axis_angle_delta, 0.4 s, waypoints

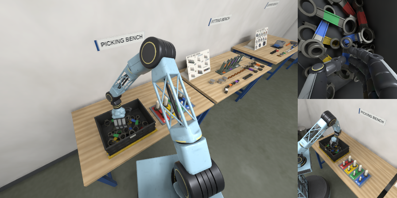R 503 337 854, -35 -7 -93, -94 6 35, 5, tips 0 -16 172, 30 10 176, 0 12 176, -30 15 179. Base. Camera 18 192 1669, 67 -10 -73, -15 -99 0

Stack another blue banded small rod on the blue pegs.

position: 0.2 -0.6 7.9; rotation: 0.11 -0.99 -0.06 4.5; gripper: 0.0; thumb: 0.0 1.7 -0.8; index: 0.0 -0.9 -0.3; middle: 0.0 -0.9 -0.3; ring: 0.0 -1.8 -0.7
base: 0.0 0.0 0.0
